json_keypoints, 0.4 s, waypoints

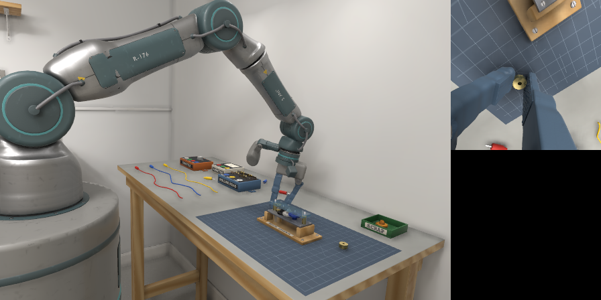R 661 52 16, -13 13 -98, -67 72 18, 18. Base. Camera 35 -644 344, 52 84 -17, 85 -52 4
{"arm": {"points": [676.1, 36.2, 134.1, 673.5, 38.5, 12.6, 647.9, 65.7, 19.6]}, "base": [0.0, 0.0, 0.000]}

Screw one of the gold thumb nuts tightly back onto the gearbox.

{"arm": {"points": [663.6, 28.0, 175.9, 652.4, 29.5, 56.0, 632.4, 30.2, 59.5]}, "base": [0.4, -0.9, 0.000]}
